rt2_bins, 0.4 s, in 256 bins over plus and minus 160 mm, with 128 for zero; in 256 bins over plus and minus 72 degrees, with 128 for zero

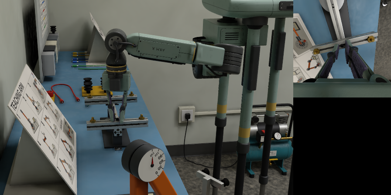R 628 333 963, 0 0 -100, -97 23 0, 18. Base. Camera 740 1611 1452, -15 -94 -32, -99 16 1

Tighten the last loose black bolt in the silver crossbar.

0 124 126 128 128 128 217 217 128 128 128
